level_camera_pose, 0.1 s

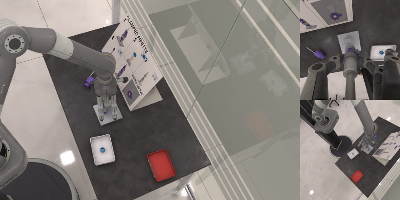R -60 1381 738, 0 100 0, 18 0 -98, 36, tips 0 -29 176, 30 108 170, 0 30 177, -30 104 172. Camera 1555, 10 88 47, 99 -11 0
R485845435500600500518500402036t500500500i500500500m500500500r500500500

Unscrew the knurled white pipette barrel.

R485845434500600500560499420021t500526490i500498501m500465486r500496502
